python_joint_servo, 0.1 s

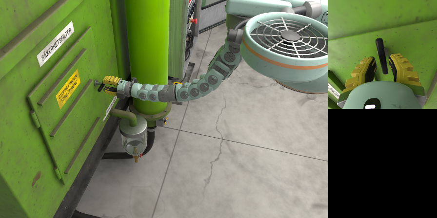R joints 11 7 -11 13 -9 5 78, 794 51 1231, 100 0 0, 0 1 -100, 30. Torso joints 952. Camera 266 1021 2133, 18 -69 -70, -96 -26 1
arm.servo_j([0.198, 0.128, -0.199, 0.220, -0.160, 0.088, 1.369])
arm.gripper.move(0.030)
torso.move(0.952)

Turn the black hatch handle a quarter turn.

arm.servo_j([0.203, 0.131, -0.201, 0.216, -0.159, 0.090, 1.366])
arm.gripper.move(0.028)
